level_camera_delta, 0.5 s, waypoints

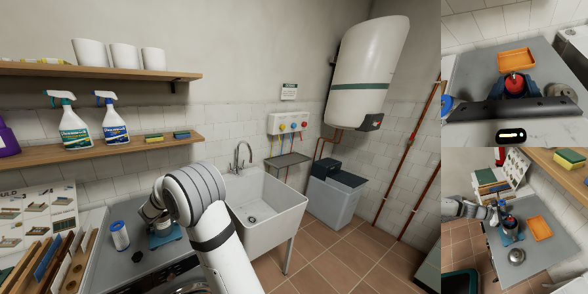R -308 533 612, -23 57 79, 96 0 27, 44. Camera 721, 0 33 94, 100 0 0

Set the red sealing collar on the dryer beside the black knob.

R500482500500500500457
